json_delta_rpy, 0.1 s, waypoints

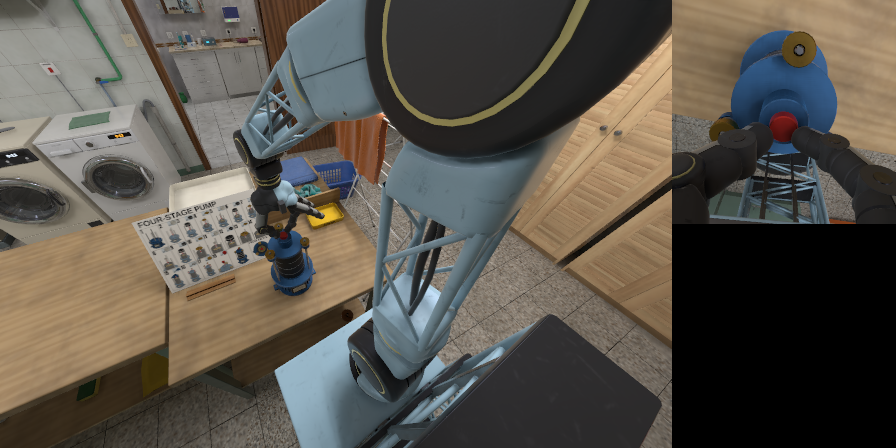R 487 70 1112, -1 0 -100, 8 -100 0, 14, tips 0 -21 176, 30 125 157, 0 16 178, -30 125 157. Base. Camera 8 162 1631, 58 -35 -73, -51 -86 0

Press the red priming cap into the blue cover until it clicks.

{"arm": {"position": {"x": 0.0, "y": 0.1, "z": -5.1}, "rotation": {"roll": -0.6, "pitch": 0.8, "yaw": -0.1}, "grip": 0.04, "thumb": {"thumb_x": 0.0, "thumb_y": 5.0, "thumb_z": 0.0}, "index": {"index_x": 0.0, "index_y": -0.9, "index_z": 0.3}, "middle": {"middle_x": 0.0, "middle_y": -3.6, "middle_z": 0.0}, "ring": {"ring_x": 0.0, "ring_y": -0.7, "ring_z": 0.2}}, "base": {"forward": 0.1, "left": 0.0, "turn_left": 0.0}}
